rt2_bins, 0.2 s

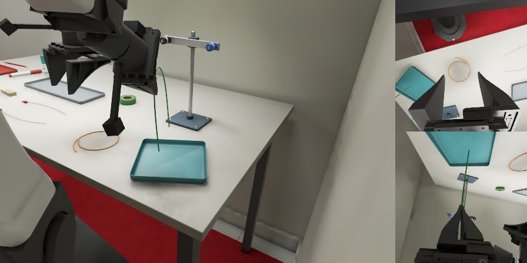R 396 -123 193, 83 24 -50, -32 94 -8, 2. L 322 104 170, -5 3 -100, 2 100 3, 75. Camera 33 -506 373, 72 53 -46, 61 -79 5

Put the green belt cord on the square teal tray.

0 120 129 125 131 130 128 255 128 128 128 128 128 128 0
